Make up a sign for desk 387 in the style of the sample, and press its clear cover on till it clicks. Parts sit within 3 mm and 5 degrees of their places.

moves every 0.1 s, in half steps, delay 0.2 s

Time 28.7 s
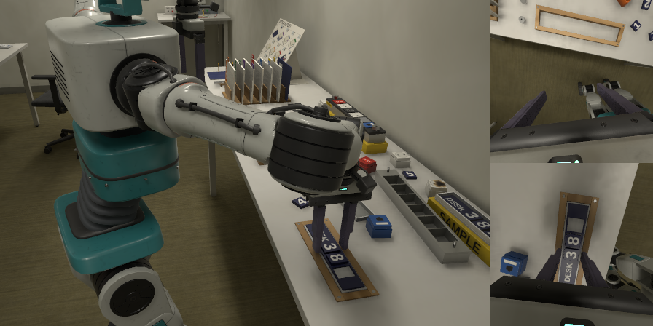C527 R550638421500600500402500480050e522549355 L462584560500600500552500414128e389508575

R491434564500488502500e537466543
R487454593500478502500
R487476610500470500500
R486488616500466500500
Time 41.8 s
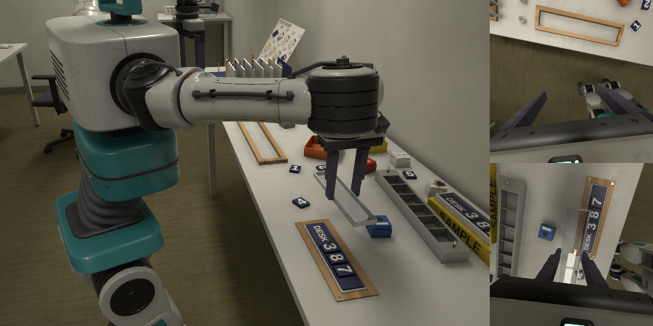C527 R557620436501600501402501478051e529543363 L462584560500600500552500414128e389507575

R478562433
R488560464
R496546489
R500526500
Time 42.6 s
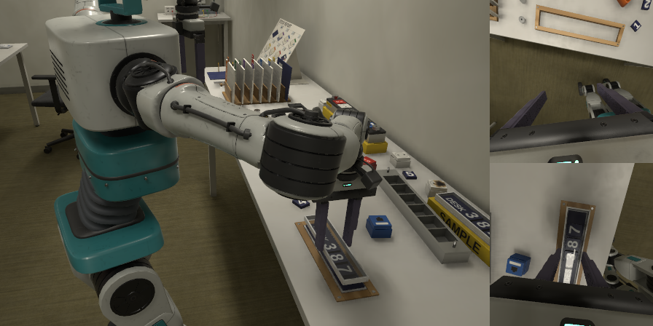C527 R551636418500600500402500480051e520550353 L462584560500600500552500414128e389507575

hold
R501502502497500505500
R503504503491500510500
R503506505490500510500e531482534
R501506502492500508500
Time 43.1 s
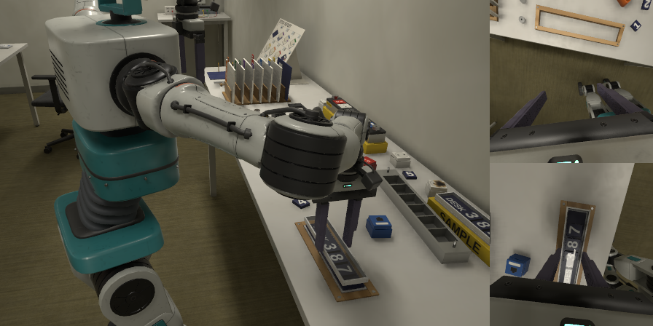C527 R551636419497600498402497480051e523549355 L462584559500600500552500414128e389507575

hold
R499504498
R497502497
R495502495500500498500
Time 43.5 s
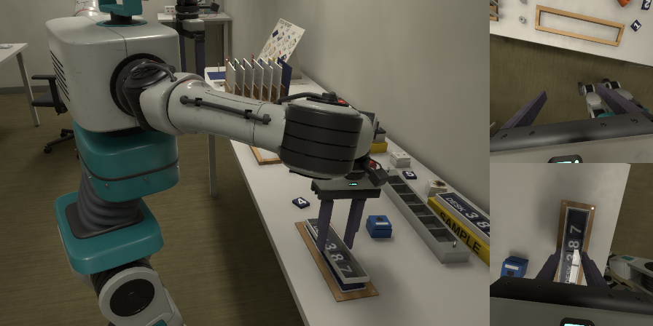C527 R552637419492599493402491480051e526547359 L462584560500600500552500414128e389508575

R497502495502500490500
R499504498506500485500
R500506500507500489500
R502506500507500497500
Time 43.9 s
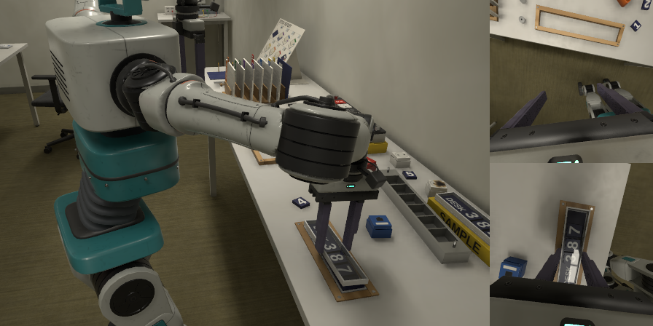C527 R551638418497600494402496480051e523548355 L462584560500600500552500414128e389508575

R502506500506500501500
R500504500506500501500
R500502500
hold
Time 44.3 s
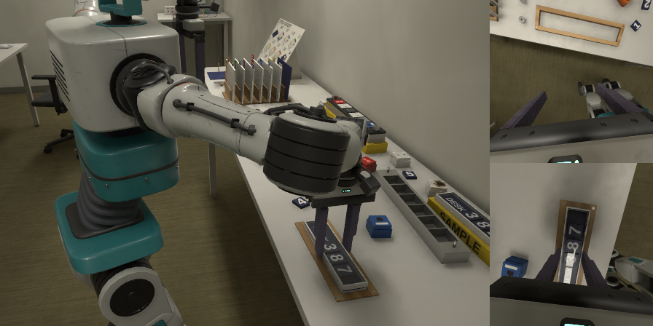C527 R551639418500600499402500480051e520550353 L462584560500600500552500414128e389508575

hold
R500506500
R500512498
R499516498
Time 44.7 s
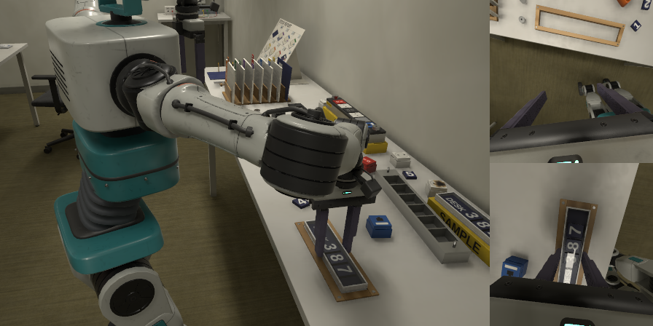C527 R551639418500600500402500480051e520550353 L462584560500600500552500414128e389507575

R499522498
R499526498
R500528498
R500530498
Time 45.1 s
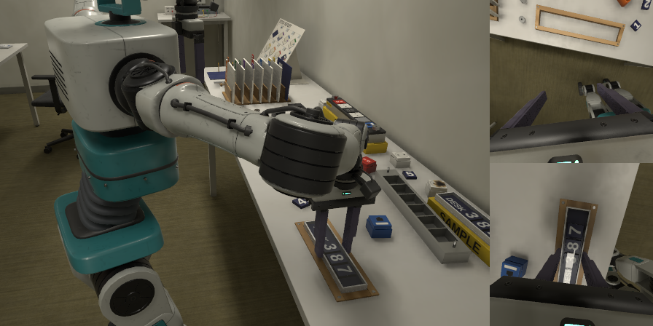C527 R551640418500600500402500480051e521550353 L461584560500600500552500414128e389507575

hold
hold
R500516498
R500504500500500500515
R500500500
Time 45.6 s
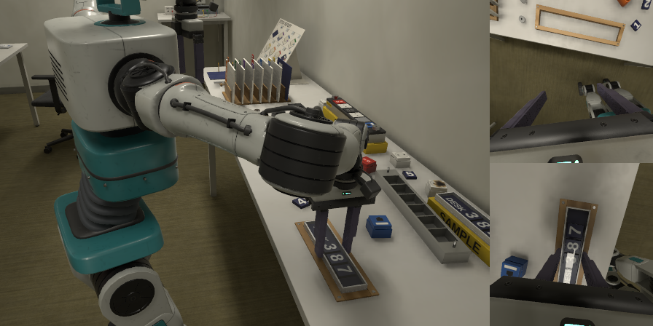C527 R551640418500600500402500480051e520550353 L461584560500600500552500414128e389508575

hold
hold
hold
hold
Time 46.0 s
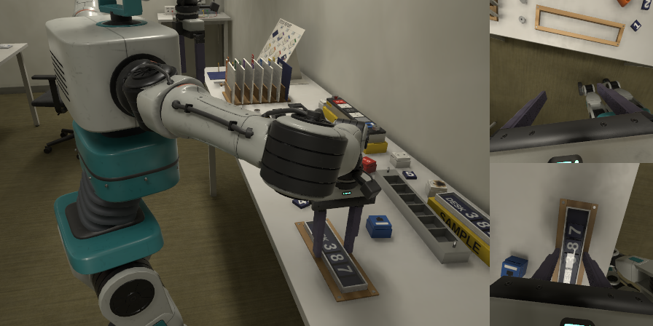C527 R551640418500600500402500480066e520550353 L462584560500600500552500414128e389508575

R500498500
R500482500
R500462500
R500436500
R500416500
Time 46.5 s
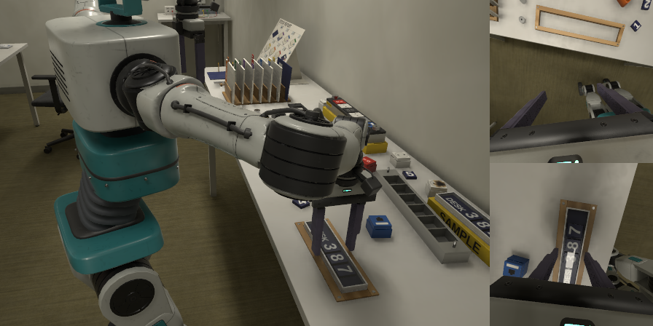C527 R551635418500600500402500480066e519550352 L462584560500600500552500414128e389507575

R500410500
R500414500
R500434500
R500456500
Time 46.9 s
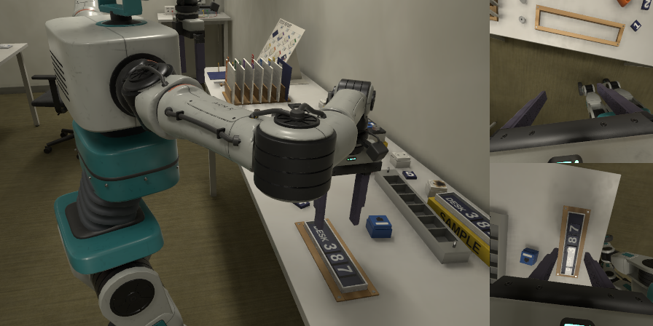C527 R551617418500600501402501480066e517548350 L462584560500600500552500414128e389508575

R500480500
R500494500
hold
hold
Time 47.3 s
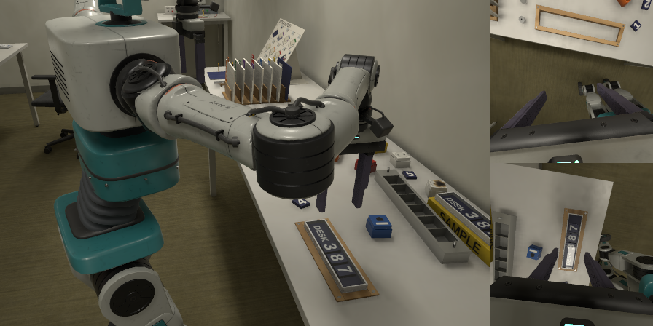C527 R551611418500600500402500480066e517548351 L462584560500600500552500414128e389508575

hold
hold
hold
hold
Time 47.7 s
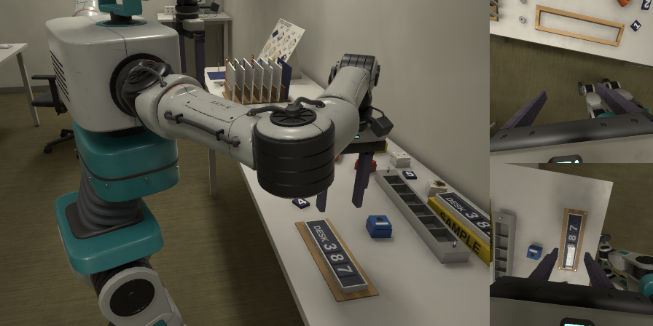C527 R551610418500600500402500480066e518548351 L462584560500600500552500414128e389508575

hold
hold
hold
hold
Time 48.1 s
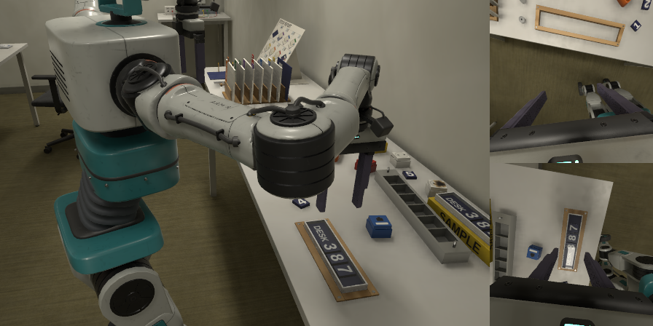C527 R551611418500600500402500480066e518548351 L462584560500600500552500414128e389508575

done
